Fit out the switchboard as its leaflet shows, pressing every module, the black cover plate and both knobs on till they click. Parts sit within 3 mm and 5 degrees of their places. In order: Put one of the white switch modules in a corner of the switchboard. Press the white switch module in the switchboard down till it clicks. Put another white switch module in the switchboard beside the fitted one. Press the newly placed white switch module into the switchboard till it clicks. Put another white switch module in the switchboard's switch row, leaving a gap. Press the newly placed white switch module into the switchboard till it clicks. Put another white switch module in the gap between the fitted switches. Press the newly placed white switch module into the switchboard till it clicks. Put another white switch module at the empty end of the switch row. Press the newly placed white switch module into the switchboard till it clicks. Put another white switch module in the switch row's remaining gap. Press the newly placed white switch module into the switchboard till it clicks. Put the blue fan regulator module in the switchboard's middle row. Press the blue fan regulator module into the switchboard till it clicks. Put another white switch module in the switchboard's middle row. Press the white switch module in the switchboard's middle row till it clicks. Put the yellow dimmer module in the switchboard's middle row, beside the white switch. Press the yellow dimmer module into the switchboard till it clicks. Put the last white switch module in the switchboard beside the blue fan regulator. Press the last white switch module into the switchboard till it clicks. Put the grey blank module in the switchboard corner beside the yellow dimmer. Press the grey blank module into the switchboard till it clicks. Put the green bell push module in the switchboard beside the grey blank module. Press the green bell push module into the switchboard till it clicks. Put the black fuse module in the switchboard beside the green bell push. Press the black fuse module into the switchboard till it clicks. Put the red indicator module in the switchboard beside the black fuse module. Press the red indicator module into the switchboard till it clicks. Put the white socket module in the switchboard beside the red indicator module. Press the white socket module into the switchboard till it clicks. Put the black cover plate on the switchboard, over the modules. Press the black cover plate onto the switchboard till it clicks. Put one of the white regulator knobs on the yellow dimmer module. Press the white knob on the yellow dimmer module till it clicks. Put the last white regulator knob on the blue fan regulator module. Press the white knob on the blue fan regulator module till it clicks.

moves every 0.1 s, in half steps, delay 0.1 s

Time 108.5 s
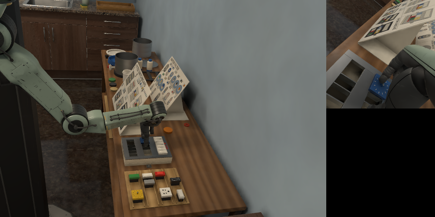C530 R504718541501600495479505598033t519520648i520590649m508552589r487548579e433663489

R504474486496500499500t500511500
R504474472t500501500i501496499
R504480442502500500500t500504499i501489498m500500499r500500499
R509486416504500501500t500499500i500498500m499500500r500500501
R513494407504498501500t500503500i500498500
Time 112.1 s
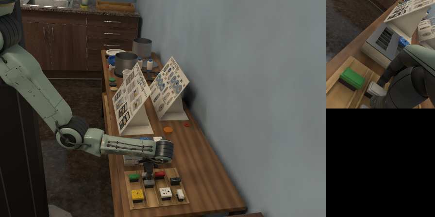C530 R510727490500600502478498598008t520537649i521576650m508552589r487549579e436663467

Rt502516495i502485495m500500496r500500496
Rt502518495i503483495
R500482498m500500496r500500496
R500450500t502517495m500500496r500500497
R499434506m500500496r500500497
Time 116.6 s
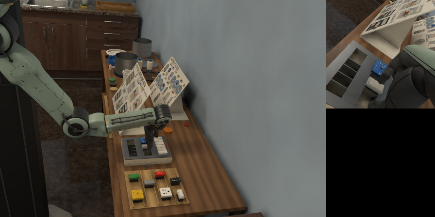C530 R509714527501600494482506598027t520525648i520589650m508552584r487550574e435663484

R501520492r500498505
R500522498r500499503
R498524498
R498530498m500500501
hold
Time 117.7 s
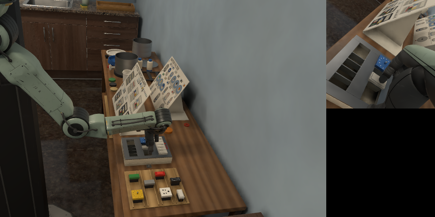C530 R509717525501600494483506598032t520520648i519591650m508552590r487548580e436663483

R498450484498522500500
R494448467500532500500i500499500
R493460451502536500500
R494472441502536500500
R492486436502536500500
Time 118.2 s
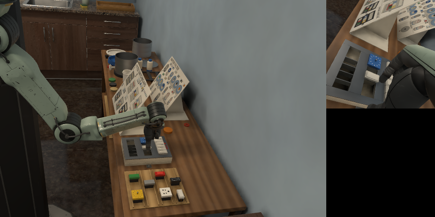C530 R508706517500600494509506599033t520520648i519592650m508552590r487548580e429667479

R490492436502536500500
R491494434502538500500
R491498434502536498500
R491500434502536498500
R491502434502536500500
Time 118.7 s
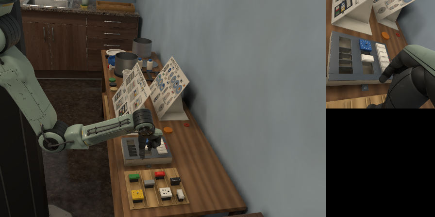C530 R506704499499600497543503590033t520520648i519592650m508552590r487548580e418673472

R491502434500536500500
R491500434500536498500
R491500434500536498500
R493502434500536498500
R491506434500536498500
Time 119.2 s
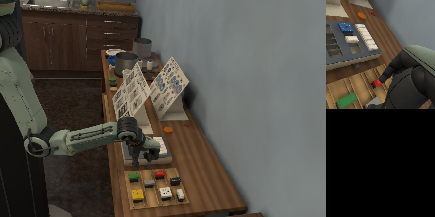C530 R503704481499600500572501570033t520520648i519592650m508552590r487548580e407676468

R490512436500536498500
R492520440500536498500
R492528442500536498500
R492540453500536498500
R495550465498534498500
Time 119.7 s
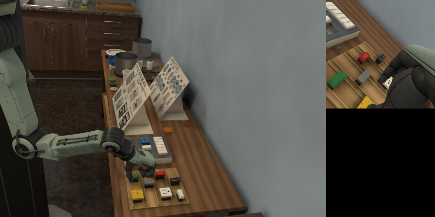C530 R501710464501600502591498541033t520520648i519592650m508552590r487548580e397679467

R497546479498528498500
R499536494498520498500
R500520500498510498500
hold
hold
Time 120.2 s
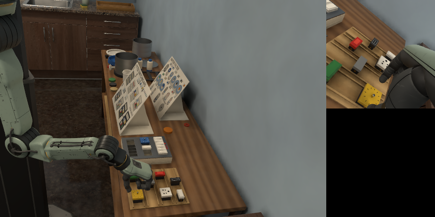C530 R501719460502600501597497522033t520520648i519592650m508552590r487548580e389680469

R500514500500502500500
R502526500
R500528500
R500524500498500500500
R500520500
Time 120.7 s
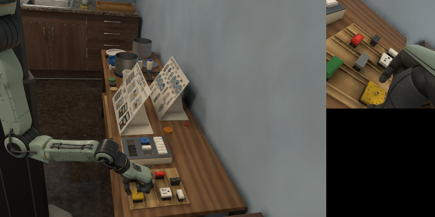C530 R501724460502600501598497521033t520520648i519592650m508552590r487548580e389680469

R500514500
R500508500
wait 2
Rt499501500i500497499
Rt499504500i500493499
Ri500494500
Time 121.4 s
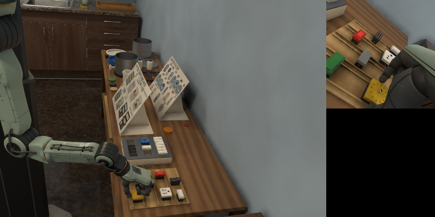C530 R501727460503600500598497521032t520521648i519591650m508552590r487548580e388680469

Rt500504500
Rt500503500i500496500
Rt501499500i501494500
Rt501502500i501496499
Rt501510499i502490498m500500497r500500498
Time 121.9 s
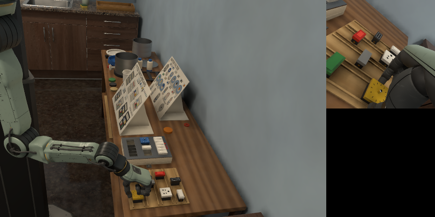C530 R501726460503600500598497521027t519523648i520585650m508552590r487548580e388680469

Rt501519497i502485496m500499496r500500496
Rt501520496i502483496
R500494500t501520496i502481496m500500496r500500496
R500468500m500500496r500500497
R500440502i503481495m500500496r500500497
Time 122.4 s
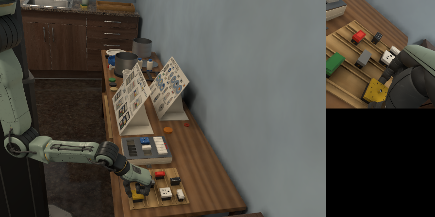C530 R501725460502600500598498521023t519525649i520584650m508552584r487549575e388680469

R500432512m500500496r500501497
R502440527
R507452553m500500496r500501497
R511464580
R513478597t502520496m500501497r500501497
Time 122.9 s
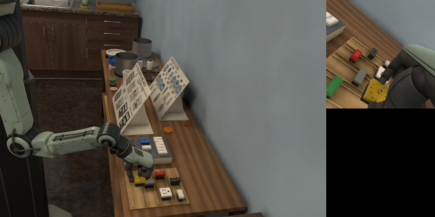C530 R502710469503600500598497521024t519525649i520583650m508552579r487550570e391680469

R512488603502500500500
R510496604
R512500605m500502499r500501499
R512500605
R512500605
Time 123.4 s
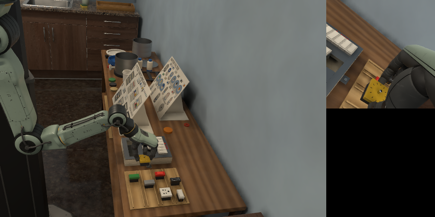C530 R506707497502600500598498521025t519525649i520583650m508554576r487551568e395679473

R512504605502498498500
R513508601
R509518582
R506524559
R502524531
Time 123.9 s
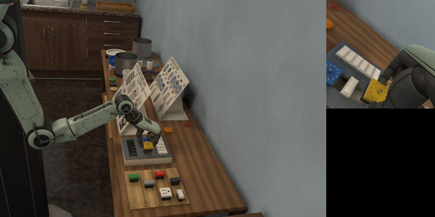C530 R509711523502600500598498521025t519525649i520583650m508554576r487551568e402677480

R501518508
hold
hold
hold
hold
R500508500
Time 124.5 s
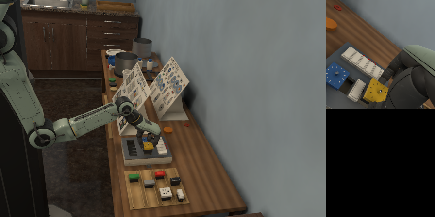C530 R509714526503600501598497522025t519525649i520583650m508554576r487551568e402677481

R502516498500502500500
R502522498
R500524500
R500526500
R500524500
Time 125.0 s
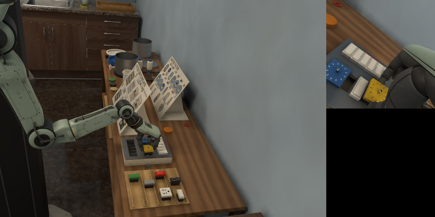C530 R509718526502600501598497521025t519525649i520583650m508554576r487551568e401677481

hold
R500504500
hold
Rt503520496i502482496
Rt502515497i501487497
R500502500t501505499i501495499
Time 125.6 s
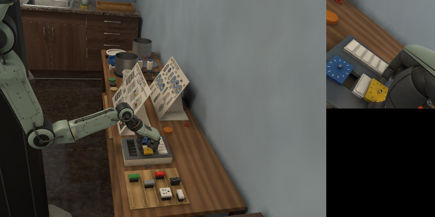C530 R509721526502600501598498521025t519525649i520583650m508554576r487551568e401678481

R500500500t500499500i501500500
R500498500
R500496500t500499500i500501500
R500496500t500499500
R500492500t500497500i500503500
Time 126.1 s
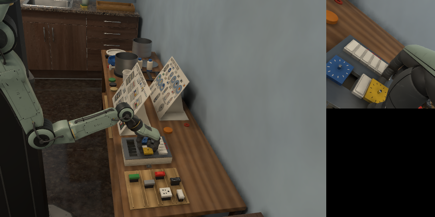C530 R509721526502600501598497521028t519523649i520585650m508554576r487551568e401678481

R500478500t500494500i499507500m500499504r500499503
R496468499t500496500m500498508r500498507
R474476499499500504500t500499500i499504500m500498509r500497508
R454490500499500506500i500501500m500499508r500498508
R462502501m500500506r500499505
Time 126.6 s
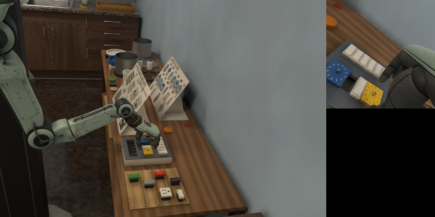C530 R507716525502600501598498521035t519518649i519592650m508552583r487549574e400678481

R480510499t500501500r500500503
R492518499r500500502
R498526500m500500501
R500526500
R498526498
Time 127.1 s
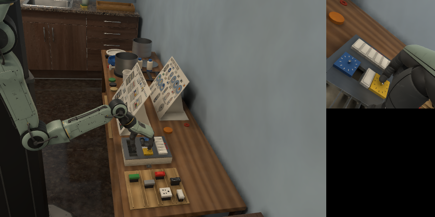C530 R501719526501600501598499521034t519520649i520593650m508552589r487548579e396679479

R496526497
hold
hold
R496492497497504508500t500502500i500499500
R497460496497508508500t501507499i501494500m500500499r500500498
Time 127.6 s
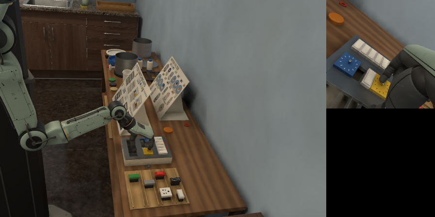C530 R502719526503600501598496521033t519520649i519591649m508552589r487548580e395679479

R507430491499520504500t501513498i501486498m500500496r500500496
R512420483500532502500t500499500i500501500m500500501r500500501
R522428469500538502500i499505501r500500502
R536440454500538500500
R544460443498538500500
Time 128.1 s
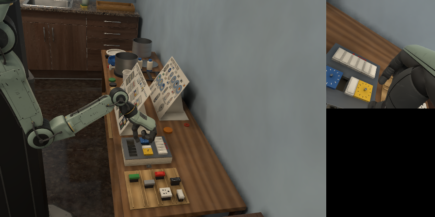C530 R504703522501600501600499499028t520524648i520589650m508552589r487548579e401677482

R547474436498538500500
R549486432498538500500
R551494432498538500500
R551498432498538500500
R551498432498538498500
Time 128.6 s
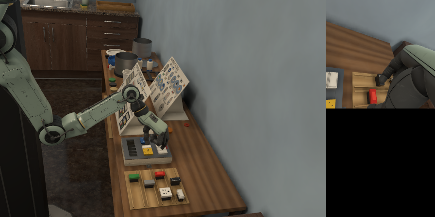C530 R517697504501600500593499463032t520521649i519591650m508552590r487548580e412674484

R550498432498538498500
R550498432498538498500
R551500432498538498500
R551502432498538500500
R549508434498538500500
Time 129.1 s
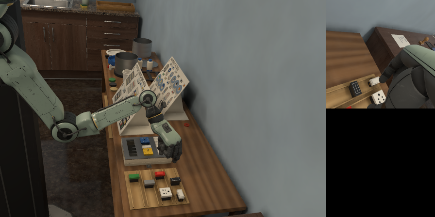C530 R531697485501600499574499432032t520521649i519591650m508552590r487548580e426668483

R547518436498538498500
R542534441498536498500
R537548450498536498500
R529558466498534498500
R519564478500532498500
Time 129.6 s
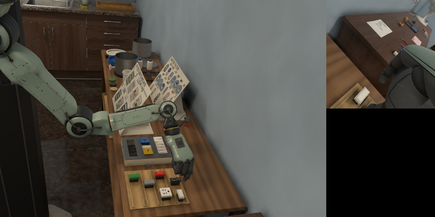C530 R543705468500600498545498411032t520521649i519591650m508552590r487548580e441659482

R510560487498528498500
R505550495498522498500
R500530500500514500500
hold
R500500500
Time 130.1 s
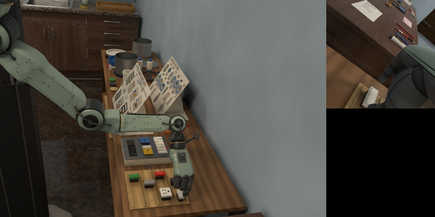C530 R546718465500600498523498403032t520521649i519591650m508552590r487548580e450651483

hold
hold
R498508500
R496520497498500498500
R496526497
